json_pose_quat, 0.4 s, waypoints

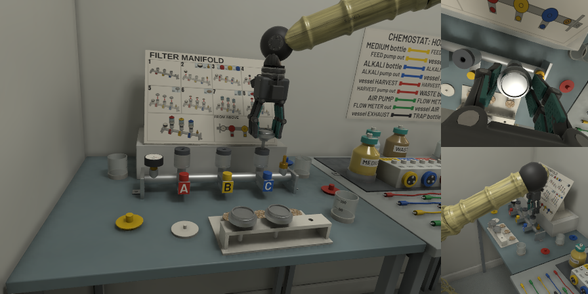R 789 -239 183, 1 0 -100, -35 -94 -1, 56. Camera 215 298 362, 79 -54 -29, -54 -84 8
{"arm": {"position": [0.789, -0.239, 0.183], "rotation": [0.003, -0.984, 0.178, -0.002], "gripper": 0.056}}

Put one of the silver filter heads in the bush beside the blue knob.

{"arm": {"position": [0.789, -0.238, 0.173], "rotation": [-0.001, -0.984, 0.178, -0.002], "gripper": 0.051}}
